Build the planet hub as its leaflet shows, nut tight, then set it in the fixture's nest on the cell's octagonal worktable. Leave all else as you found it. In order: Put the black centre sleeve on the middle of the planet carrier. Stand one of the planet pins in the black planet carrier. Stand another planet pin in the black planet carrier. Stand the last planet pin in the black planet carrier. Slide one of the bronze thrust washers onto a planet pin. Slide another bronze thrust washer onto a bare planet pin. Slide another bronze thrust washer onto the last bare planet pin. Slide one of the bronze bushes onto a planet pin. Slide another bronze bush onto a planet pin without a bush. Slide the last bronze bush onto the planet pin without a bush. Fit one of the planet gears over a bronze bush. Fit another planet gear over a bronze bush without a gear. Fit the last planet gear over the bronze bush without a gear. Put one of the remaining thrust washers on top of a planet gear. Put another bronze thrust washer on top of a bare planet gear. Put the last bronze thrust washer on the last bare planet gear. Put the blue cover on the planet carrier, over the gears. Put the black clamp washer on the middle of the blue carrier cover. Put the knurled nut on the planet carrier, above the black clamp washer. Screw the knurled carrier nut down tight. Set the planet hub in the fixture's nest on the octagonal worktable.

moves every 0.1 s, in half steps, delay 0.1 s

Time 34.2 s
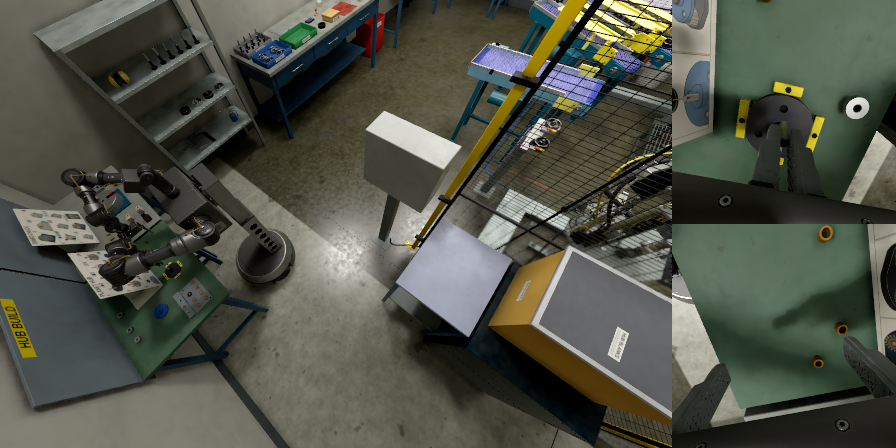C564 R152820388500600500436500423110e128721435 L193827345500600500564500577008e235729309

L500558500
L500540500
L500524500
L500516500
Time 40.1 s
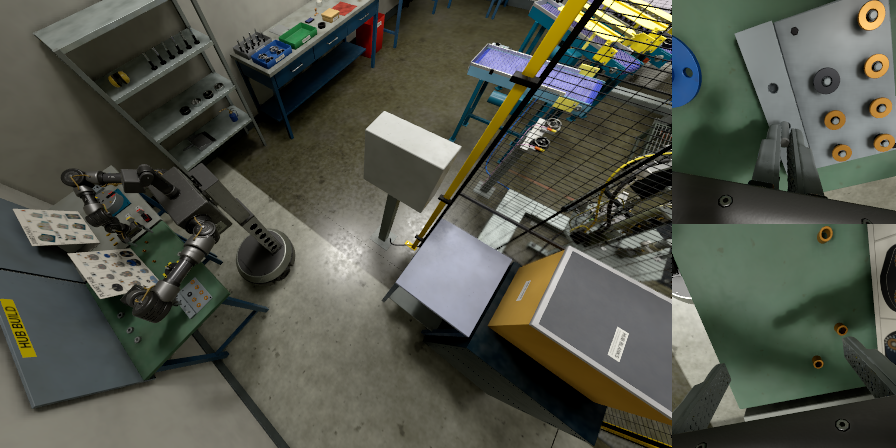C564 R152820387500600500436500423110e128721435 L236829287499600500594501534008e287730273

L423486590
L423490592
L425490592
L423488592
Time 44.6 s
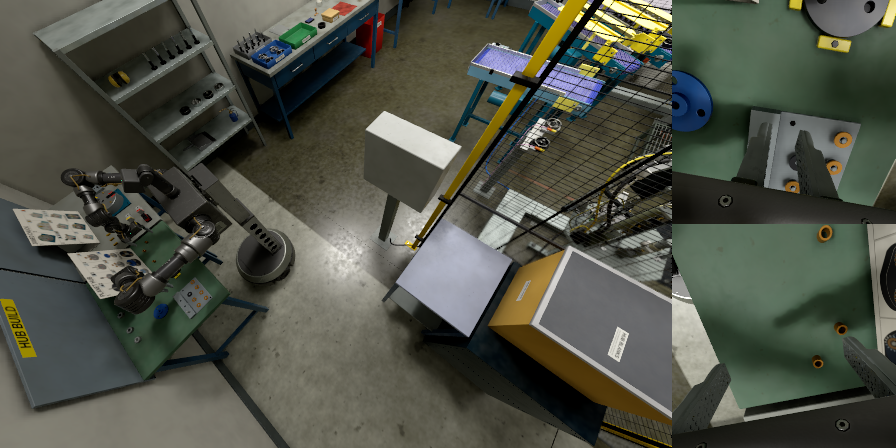C564 R152820388500600500436500423110e128721435 L222826305500600500566500575024e268729281

L572504421500458500500e590508463
L572502421500458500500e590506470
L571504423500458498500e587506475
L566504426500460498500
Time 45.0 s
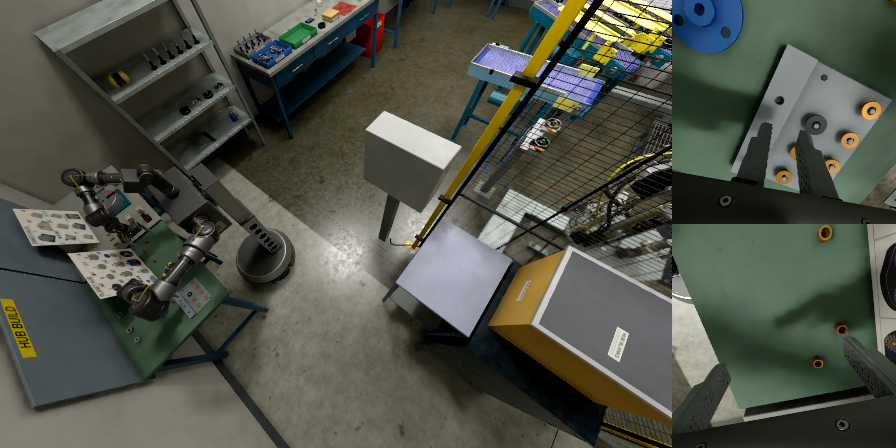C564 R152820387500600500436500423110e128721435 L236826290500600500543500590024e286730273

L558508434500462500500
L549514445498468500500
L538518458498478500500
L523520473
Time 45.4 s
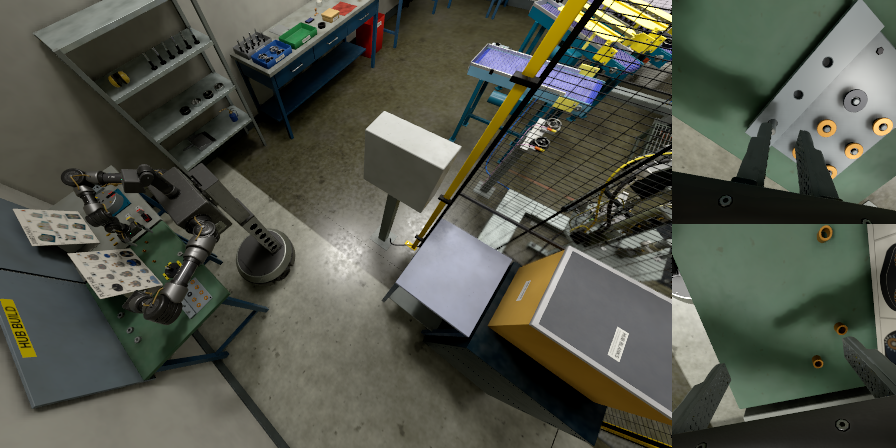C564 R152820387500600500436500423110e128721435 L247828278500600500520500598024e300733270

L512516486
L503510495500500500500
hold
hold
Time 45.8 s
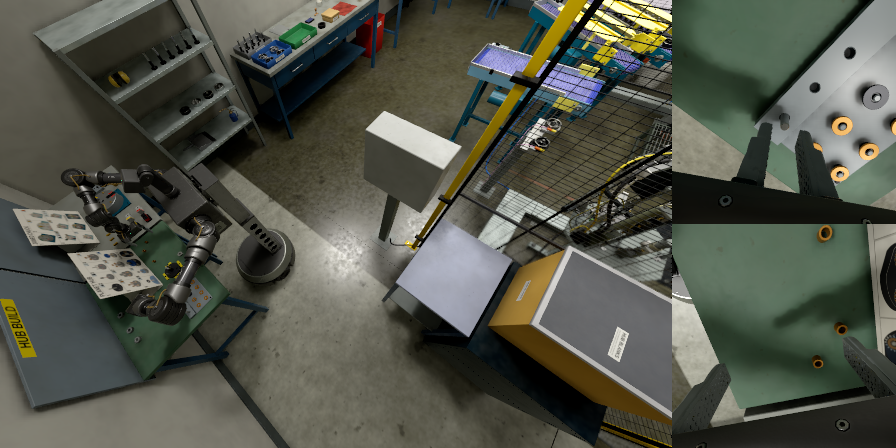C564 R152820387500600500436500423110e128721435 L249831275500600500517500598024e303735269

hold
L501512502
L501524502
L502534500
L500536500
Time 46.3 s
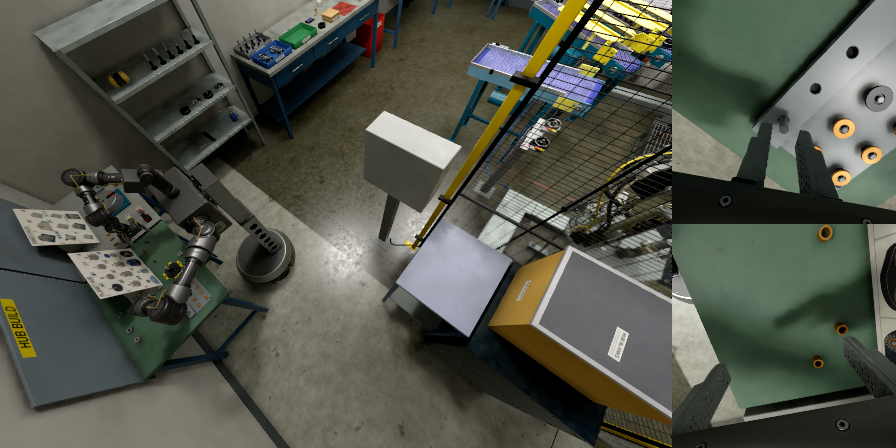C564 R152820388500600500436500423110e128721435 L249834276500600500517500598024e303736269

L500530500e490512499
L500520500
L500508500
hold
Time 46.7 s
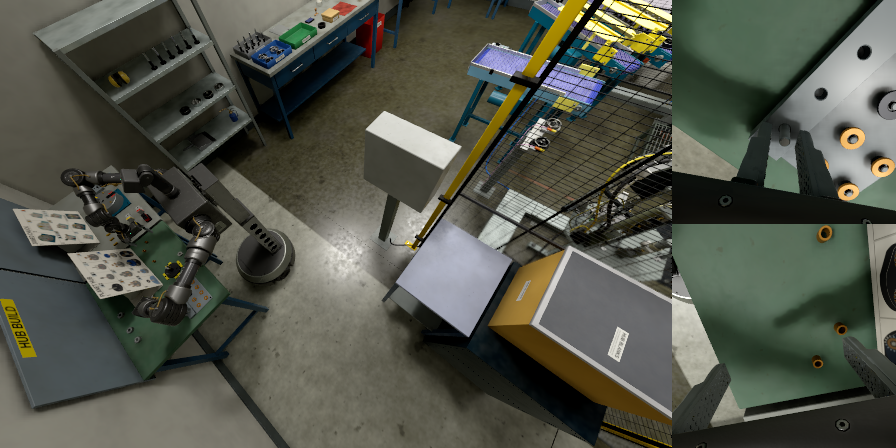C564 R152820387500600500436500423110e128721435 L249839275500600500517500598024e301739269

hold
L500500500500500500476
hold
hold
hold
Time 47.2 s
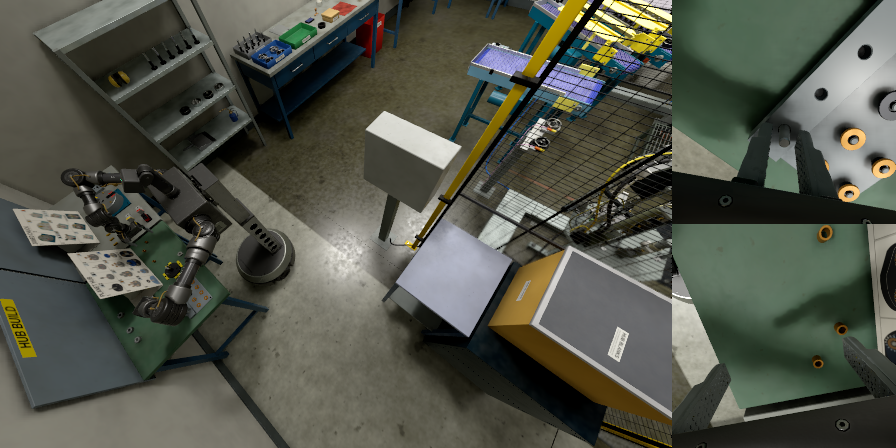C564 R152820387500600500436500423110e128721435 L249840275500600500517500598017e301740269

hold
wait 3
L500476500
L497452505
L482432530
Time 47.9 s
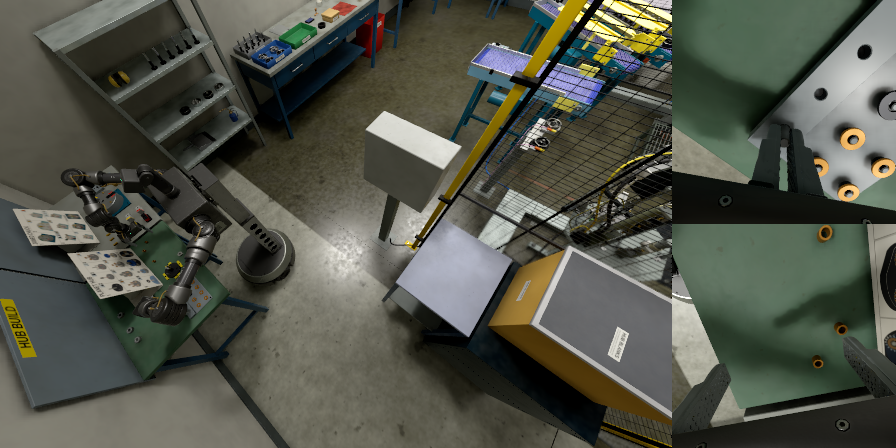C564 R152820387500600500436500423110e128721435 L249839275500600500517500598008e301739269

L464434559
L447452586
L438474598e416476520
L434488603
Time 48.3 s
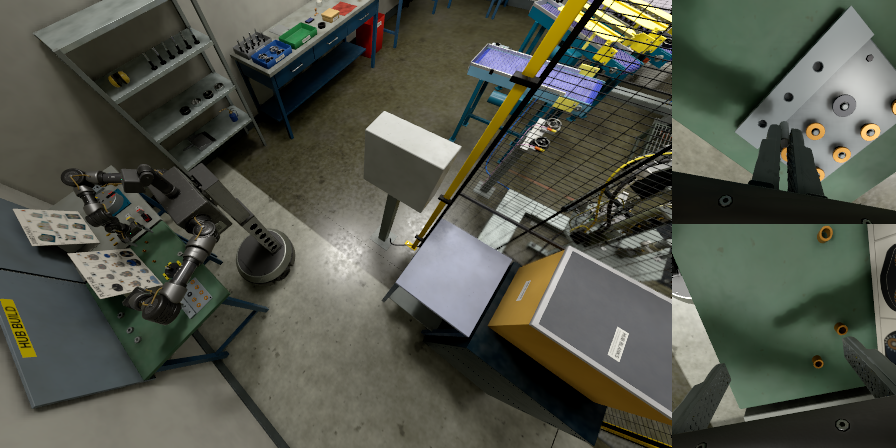C564 R152820387500600500436500423110e128721435 L243827285500600500517500598008e296732270

L432490602
L434492605
L436492605
L434490605e400490551
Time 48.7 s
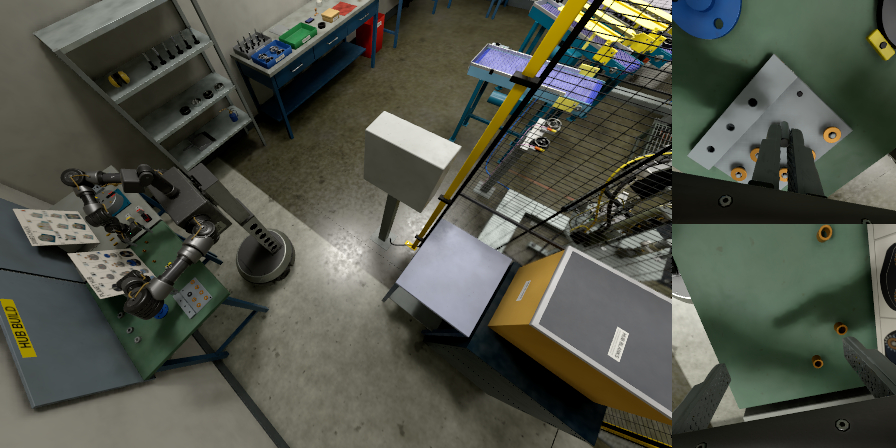C564 R152820387500600500436500423110e128721435 L230825305500600500517500598008e277730276

L434490605e400486561
L434490605
L437490601
L441492594
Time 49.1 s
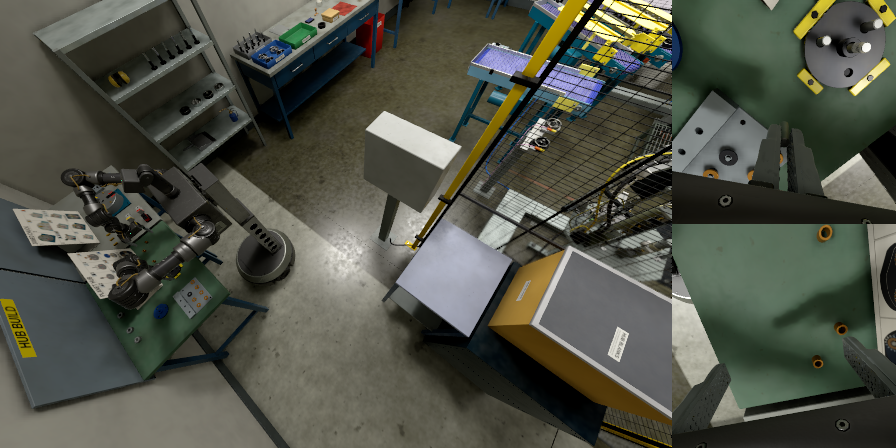C564 R152820388500600500436500423110e128721435 L217823325500600500517500598008e257728287

L451494578
L465496557
L476496535
L489498518
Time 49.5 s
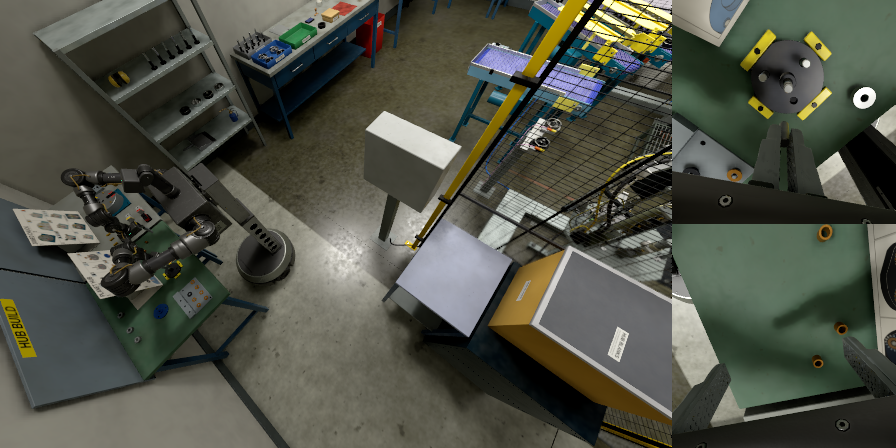C564 R152820388500600500436500423110e128721435 L207822341500600500517500598008e244728299

hold
hold
hold
L500522500
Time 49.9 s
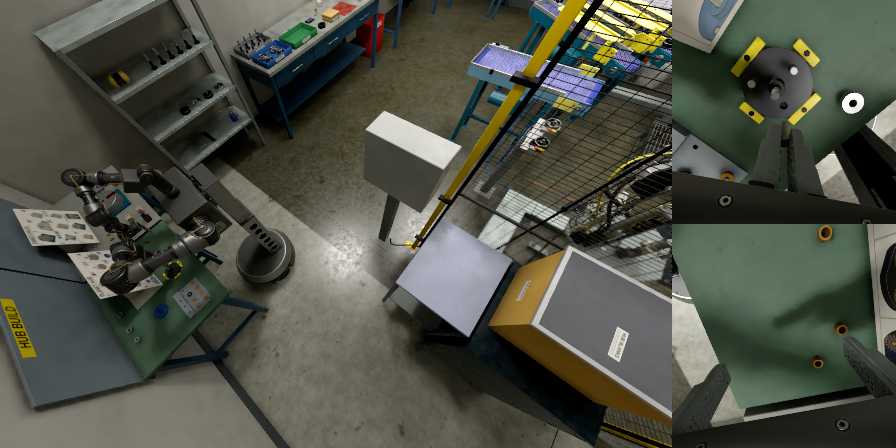C564 R152820387500600500436500423110e128721435 L206821343500600500517500598008e242728300

L500544500
L500566500e488546499
L500570498e487548503
L502558499e492538500
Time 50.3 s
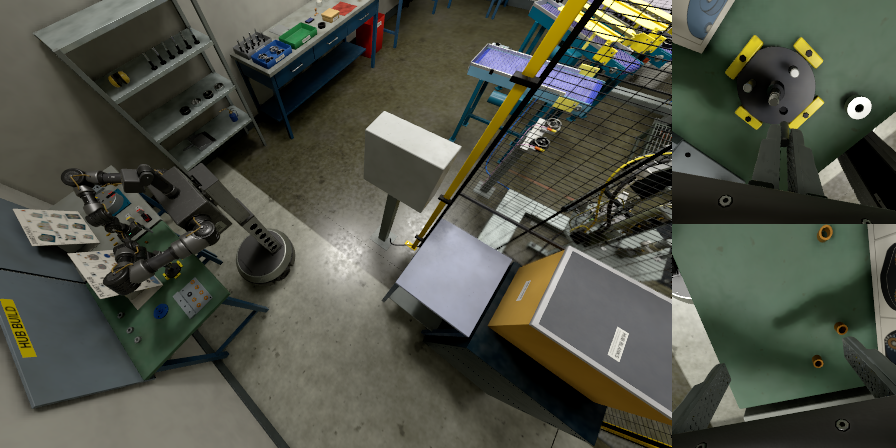C564 R152820388500600500436500423110e128721435 L206828343500600500517500598008e241734300

L502540500
L500524500
L500516500
L500512500
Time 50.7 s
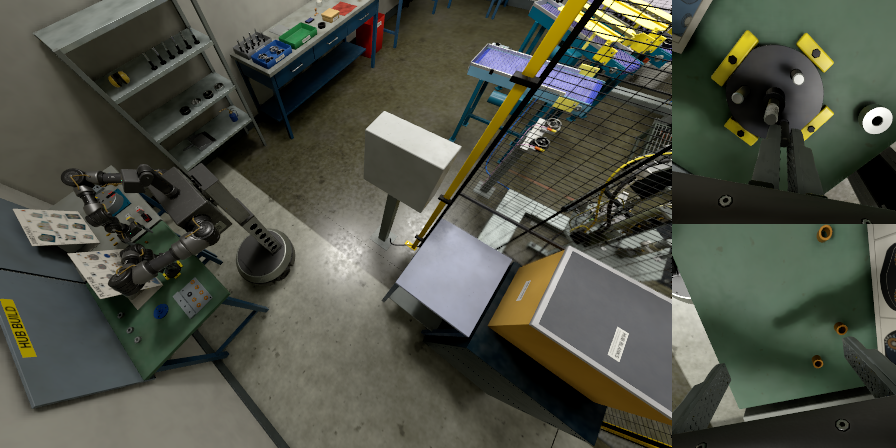C564 R152820388500600500436500423110e128721435 L206838343500600500517500598008e239740301

L500514500
hold
hold
hold
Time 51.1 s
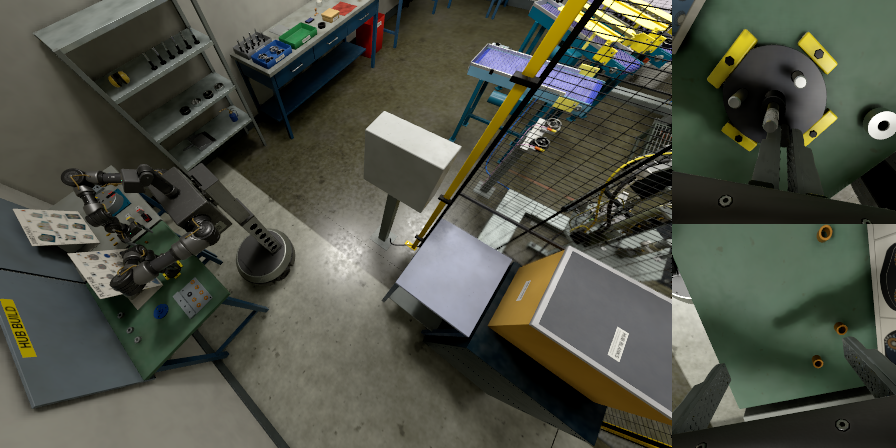C564 R152820388500600500436500423110e128721435 L206840343500600500517500598008e239742301

L500502500500500500510
hold
hold
hold
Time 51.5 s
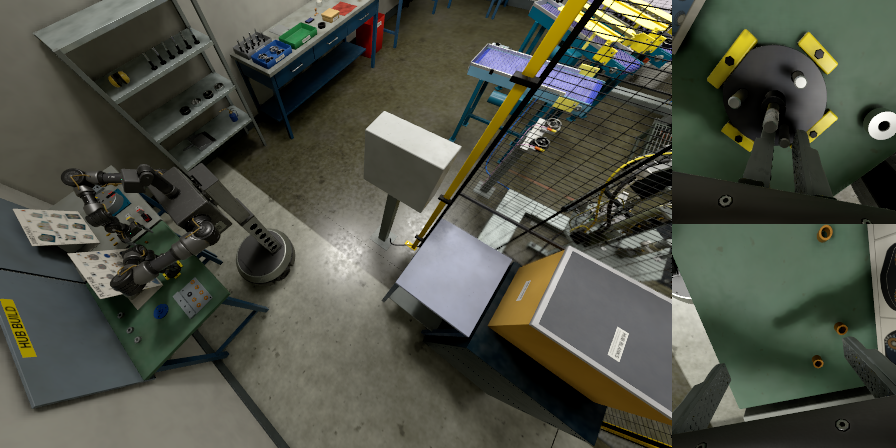C564 R152820388500600500436500423110e128721435 L206840343500600500517500598018e239742301

L502486500
L502462500
L505438497
L513428491
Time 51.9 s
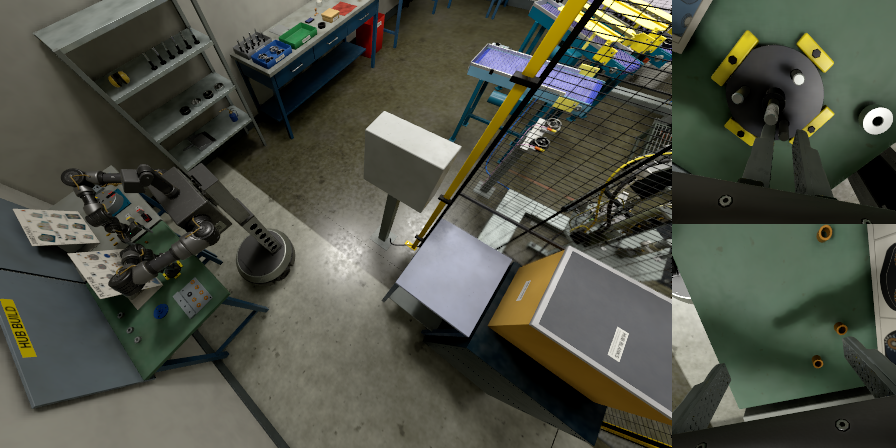C564 R152820387500600500436500423110e128721435 L206836343500600500517500598018e240740300

L530440481500508500500
L552470466500522500500
L573500450500536500522e556488450
L590518438500542498500e569498439
